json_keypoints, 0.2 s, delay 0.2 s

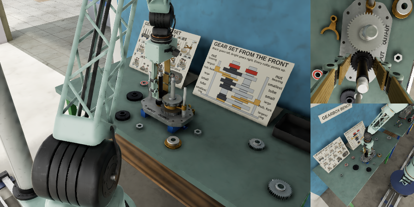R 659 346 139, 0 0 -100, -100 0 0, 60. Camera -160 -394 798, 61 57 -55, 69 -73 0
{"arm": {"points": [658.9, 346.4, 259.4, 698.8, 346.3, 139.4, 619.3, 346.0, 139.3]}}

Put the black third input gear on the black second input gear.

{"arm": {"points": [658.8, 346.4, 264.3, 702.5, 346.3, 144.4, 615.3, 346.0, 144.3]}}
